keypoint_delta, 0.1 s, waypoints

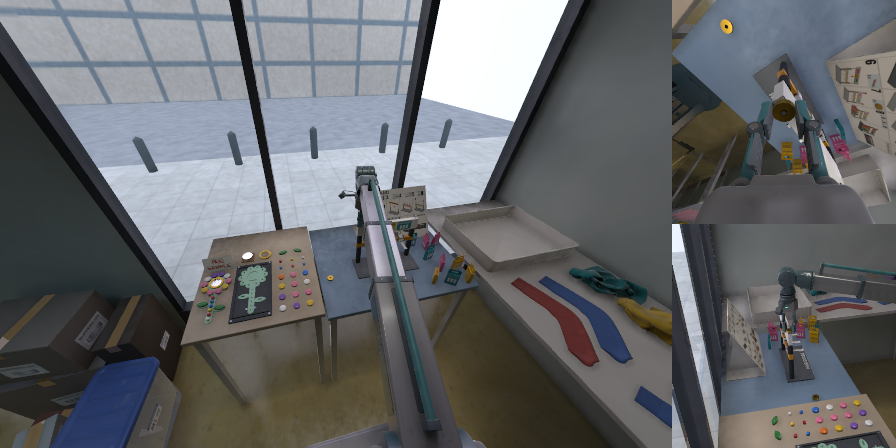R 113 596 819, 0 100 0, 30 0 95, 28. Base. Camera 823, 0 60 80, 100 0 0

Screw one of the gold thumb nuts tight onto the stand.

R499500500497500539506501462 B500500500
